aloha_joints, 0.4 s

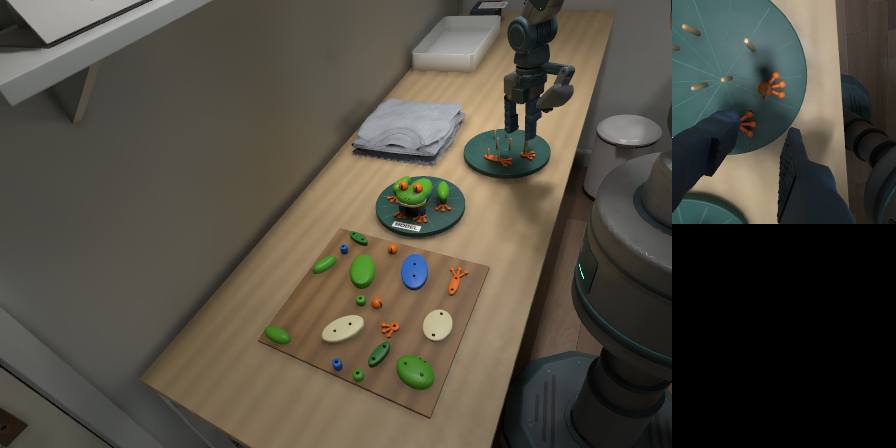R joints 52 34 122 -4 30 -103, 292 -343 118, -8 5 -100, -81 58 10, 40. Torso joints 268. Base. Camera 302 673 748, 38 -65 -66, -92 -35 -18
[0.901, 0.589, 2.121, -0.062, 0.521, -1.798, 0.45, 0.268, 0.000, 0.000, 0.000]

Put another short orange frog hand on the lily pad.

[0.720, 0.531, 2.171, 0.034, 0.541, -1.382, 0.45, 0.268, 0.000, 0.000, 0.000]
